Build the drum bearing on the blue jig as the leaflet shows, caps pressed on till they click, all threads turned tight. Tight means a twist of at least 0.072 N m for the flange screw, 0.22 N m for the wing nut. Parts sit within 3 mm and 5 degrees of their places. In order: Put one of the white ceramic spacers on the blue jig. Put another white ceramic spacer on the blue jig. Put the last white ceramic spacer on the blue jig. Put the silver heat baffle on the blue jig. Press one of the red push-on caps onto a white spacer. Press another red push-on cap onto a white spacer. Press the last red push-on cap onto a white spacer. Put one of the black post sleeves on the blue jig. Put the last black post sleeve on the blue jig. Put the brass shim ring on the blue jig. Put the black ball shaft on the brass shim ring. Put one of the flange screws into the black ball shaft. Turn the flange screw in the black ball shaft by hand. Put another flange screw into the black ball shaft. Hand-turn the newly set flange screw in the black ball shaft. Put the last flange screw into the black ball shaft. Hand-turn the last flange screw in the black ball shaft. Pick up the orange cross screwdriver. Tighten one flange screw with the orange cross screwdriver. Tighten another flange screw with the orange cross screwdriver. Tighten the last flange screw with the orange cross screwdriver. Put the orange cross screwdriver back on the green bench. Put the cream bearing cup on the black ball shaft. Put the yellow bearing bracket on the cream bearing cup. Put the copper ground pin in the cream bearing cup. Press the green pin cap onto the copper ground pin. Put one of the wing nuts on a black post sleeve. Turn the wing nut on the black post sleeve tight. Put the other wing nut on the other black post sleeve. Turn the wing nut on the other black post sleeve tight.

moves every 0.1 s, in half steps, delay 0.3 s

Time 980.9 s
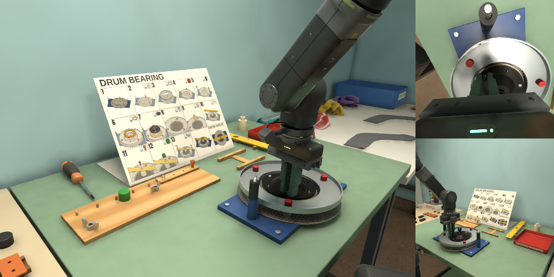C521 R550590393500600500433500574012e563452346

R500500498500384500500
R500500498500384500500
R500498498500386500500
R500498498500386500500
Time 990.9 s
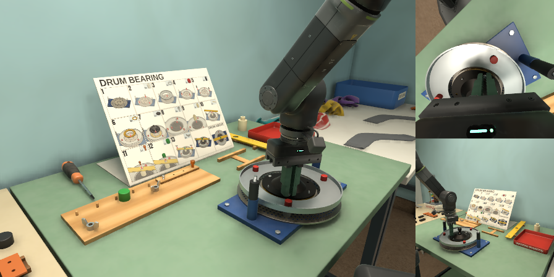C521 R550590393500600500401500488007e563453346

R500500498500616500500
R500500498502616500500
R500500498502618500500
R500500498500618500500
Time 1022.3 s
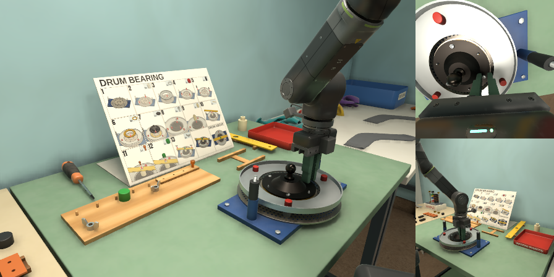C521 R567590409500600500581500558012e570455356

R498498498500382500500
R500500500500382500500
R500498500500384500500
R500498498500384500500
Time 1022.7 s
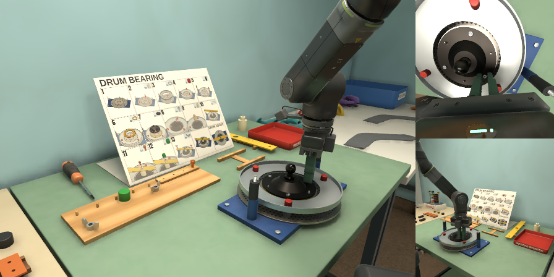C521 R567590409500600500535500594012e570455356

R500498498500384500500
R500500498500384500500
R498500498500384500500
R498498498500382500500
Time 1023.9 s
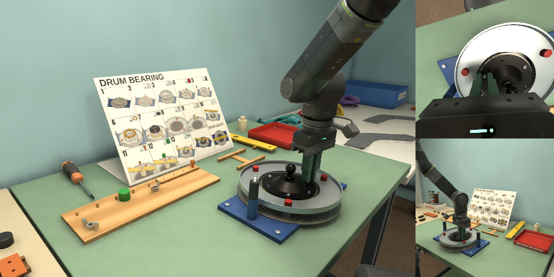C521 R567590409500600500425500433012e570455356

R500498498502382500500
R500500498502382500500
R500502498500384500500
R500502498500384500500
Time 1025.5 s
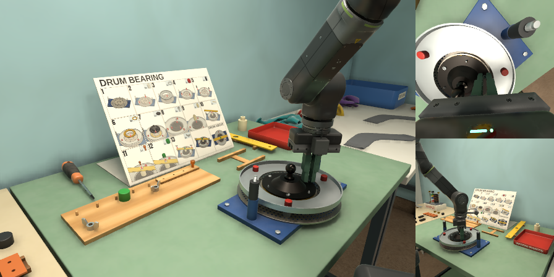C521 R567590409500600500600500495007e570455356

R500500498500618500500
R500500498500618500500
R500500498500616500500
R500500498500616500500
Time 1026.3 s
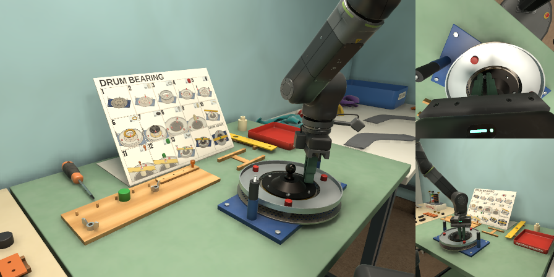C521 R567590409500600501476500403007e570455356

R500500498500618500500
R500500498500618500500
R500500498500616500500
R500500498500616500500
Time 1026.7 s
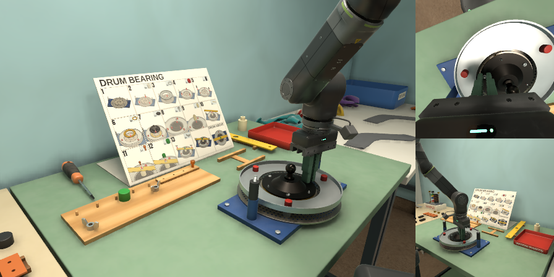C521 R567590409500600500409500458007e570455356

R500500498500618500500
R500500498500618500500
R500500498500616500500
R500500498500616500500
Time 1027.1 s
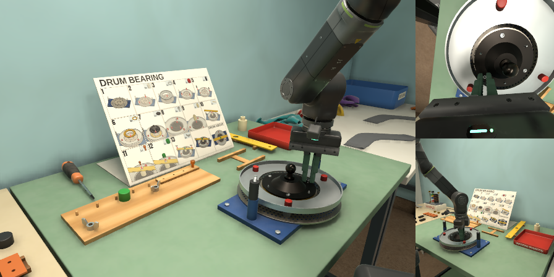C521 R567590409500600500410500544007e570455356

R500500498500618500500
R500500498500618500500
R500500498500608500500
R500500498500566500500
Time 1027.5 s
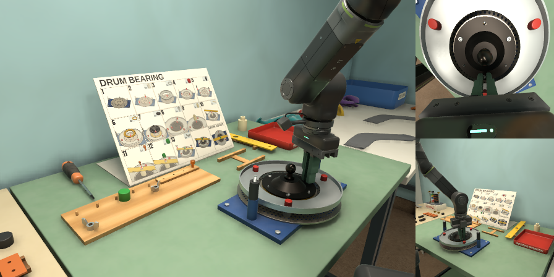C521 R567590409500600500478500597007e570455356

R500500498500524500500
hold
hold
R500500498500500500510
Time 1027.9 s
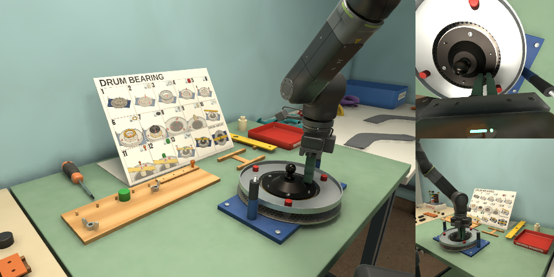C521 R567590409500600500548500588007e570455356

R500500498500500500505
hold
hold
R497500493498492500500
R498498498500450500500
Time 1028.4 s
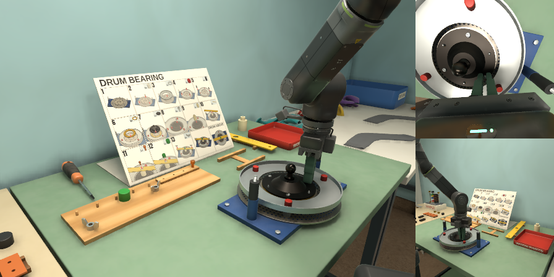C521 R567590409500600500550500586012e570455356

R498496498500406500500
R500496498500386500500
R500498500500382500500
R500498500500384500500
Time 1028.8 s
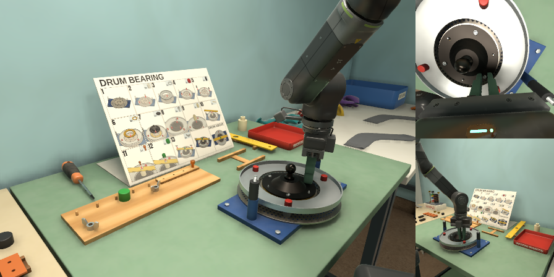C521 R567590409500600500526500596012e570455356

R500498498500384500500
R500498498500382500500
R500500498500382500500
R498500498500384500500
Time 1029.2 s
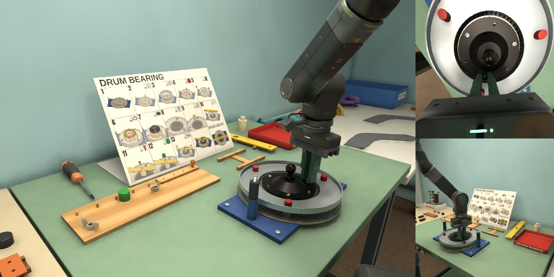C521 R567590409500600500442500582012e570455356

R498498498500384500500
R501498496500382500500
R500500498500382500500
R500500498500384500500
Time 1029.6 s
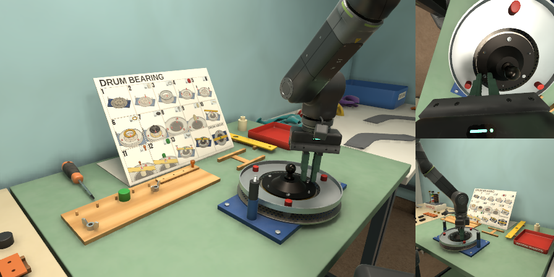C521 R567590409500600500400500506012e570455356

R500498498500384500500
R500498498500382500500
R500500500500382500500
R500500498500384500500
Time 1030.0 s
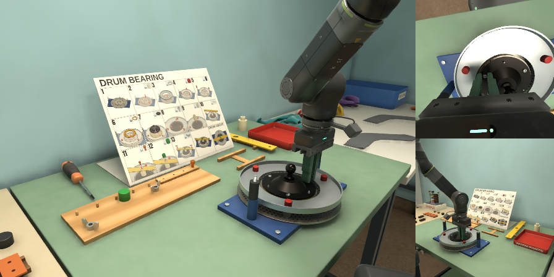C521 R567590409500600500432500426012e570455356

R500500498500384500500
R498500498500382500500
R498500498500382500500
R500500498500384500500
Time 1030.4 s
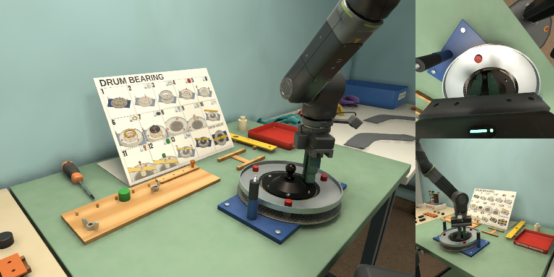C521 R567590409500600500515500401012e570455356

R500500498500384500500
R500500498500384502500
R499502494500390502488
R499502496500432500500
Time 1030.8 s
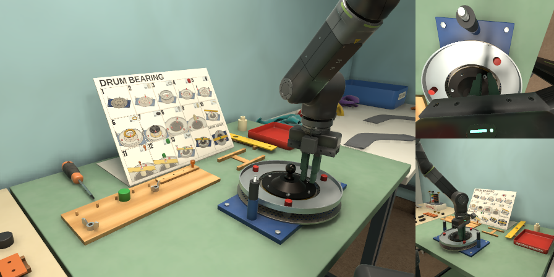C521 R567590409500600500586500449012e570455356

R501502496500476500500
hold
hold
hold
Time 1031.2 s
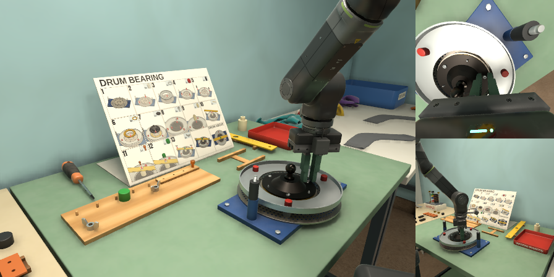C521 R567590409500600500599500510012e570455356

R500500498500510500500
R500500498500550500500
R500500498500592500500
R500500498500610500500
R500502498500614500500
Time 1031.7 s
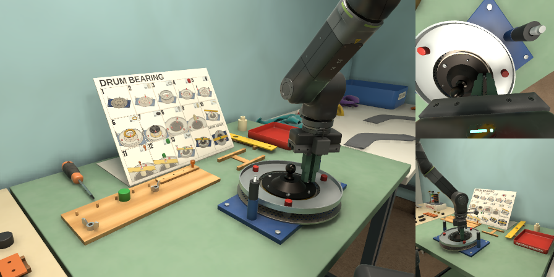C521 R567590409500600500600500509007e570455356

R500502498500614500500
R500500498500614500500
R498500498500614500500
R498502498500614500500
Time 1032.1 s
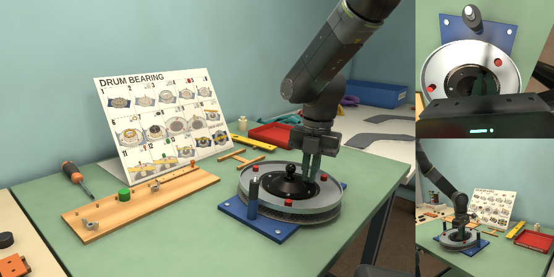C521 R567590409500600500577500437007e570455356

R498500498500614500500
R500500498500614500500
R500500498500614500500
R500500498500614500500
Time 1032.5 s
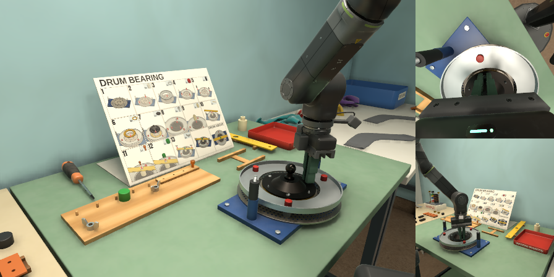C521 R567590409500600500502500400007e570455356

R500502498500614500500
R500502498500614500500
R500502500500614500500
R500500500500612500500
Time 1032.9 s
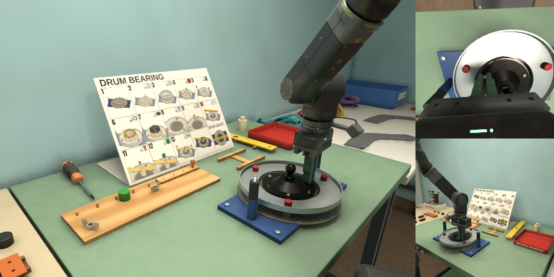C521 R567590409500600500425500434007e570455356

R500500500500614500500
R500502500500614500500
R500502500500614498500
R500502498501614496500
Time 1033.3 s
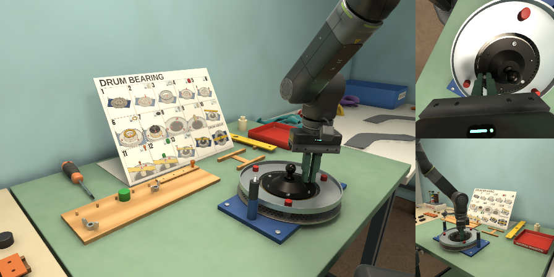C521 R567590409500600500401500514007e570455356

R500502498502614498500
R500502498502614500500
R500500498500614500500
R500500498500606500510
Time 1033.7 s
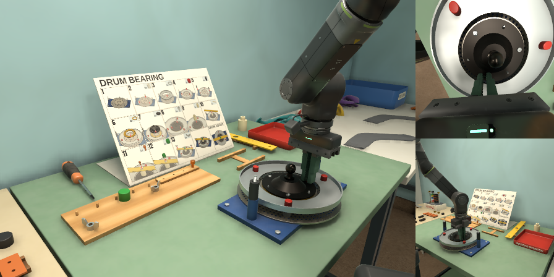C521 R567590409500600499447501585007e570455357

R500500498500566500505
hold
hold
hold
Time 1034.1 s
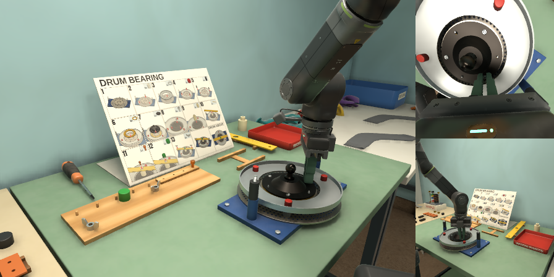C521 R567590409500600500528500596007e570455356

R499502496500500500500
R500500498500492500500
R500498498500452500500
R498496498500410500500
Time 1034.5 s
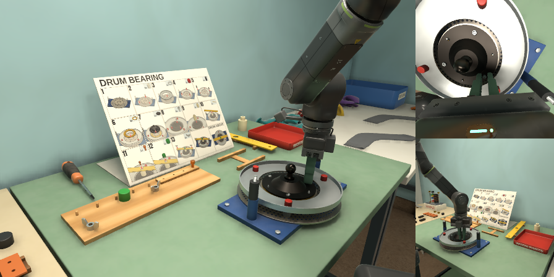C521 R567590409500600500537500593012e570455357

R498496498500390500500
R500498498500386500500
R500498500500386500500
R500498498500386500500
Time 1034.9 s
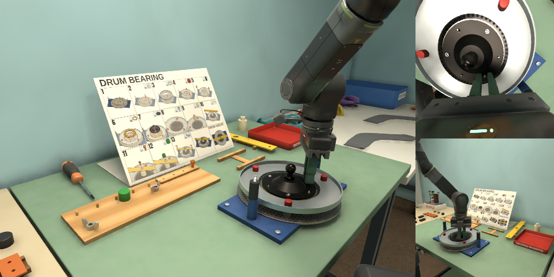C521 R567590409500600500503500600012e570455356

R500498498500386500500
R500498498500386500500
R500500498500386500500
R498500498500386500500
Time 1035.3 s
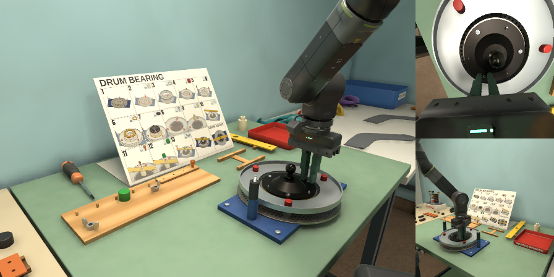C521 R567590409500600500426500567012e570455356

R498500498500386500500
R500498498500386500500
R500498498500386500500
R501500496500386500500
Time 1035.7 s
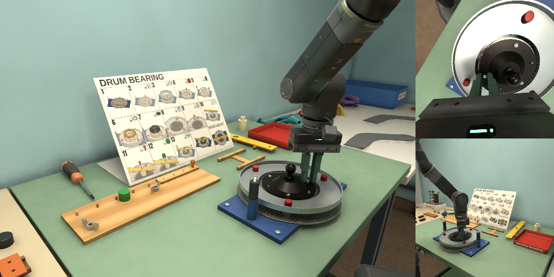C521 R567590409500600500401500487012e570455356

R500500498500386500500
R500500498500386500500
R500500498500386500500
R500500498500386500500
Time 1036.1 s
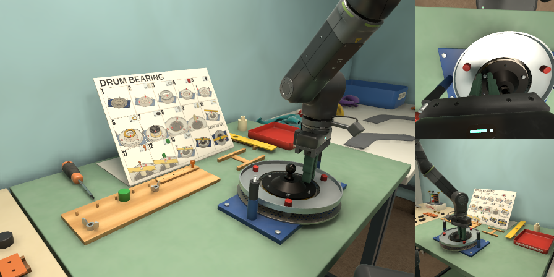C521 R567590409500600500446500416012e570455356

R500498498500386500500
R500498498500386500500
R500500500500386500500
R498500500500386500500
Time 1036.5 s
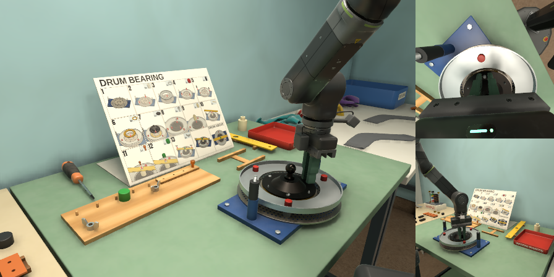C521 R567590409500600500529500404012e570455356

R498500498500386500500
R499502494500394500487
R499504494500434502500
hold
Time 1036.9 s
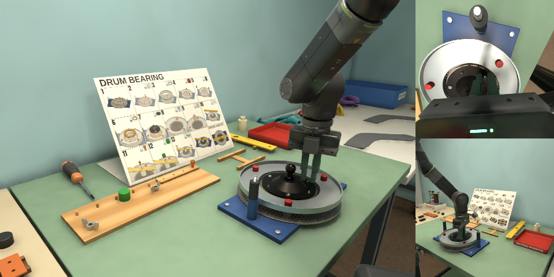C521 R567590410500600500592500461012e570455356

R501502496500496500500
hold
hold
hold
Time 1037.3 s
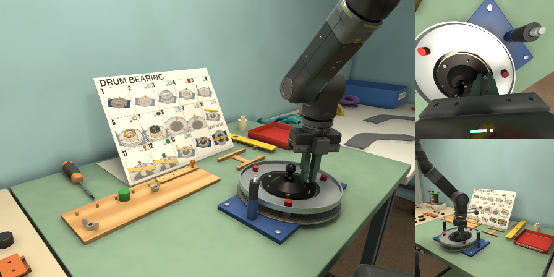C521 R567590409500600500599500510008e570455356

hold
R501500496500550500500
R501502496500598500500
R501502496500612500500
R501502496498614500500
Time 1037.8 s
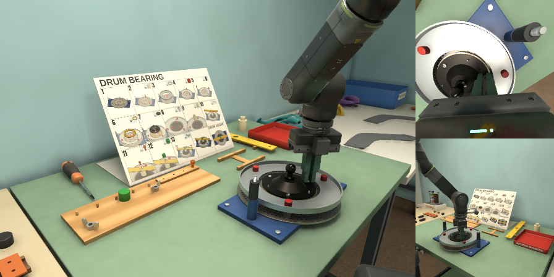C521 R567590409500600500600500507007e570455356

R499502496498616500500
R498500498500616500500
R498502498500614500500
R498502498500614500500
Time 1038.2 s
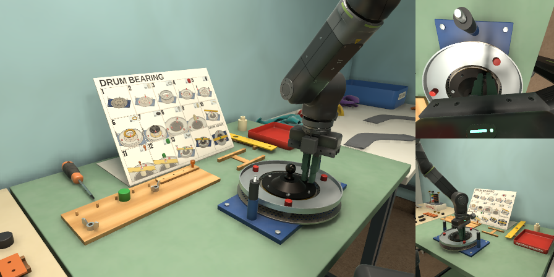C521 R567590409500600500571500430007e570455356

R498502498500614500500
R498502498500614500500
R498502498500616500500
R498502500500616500500
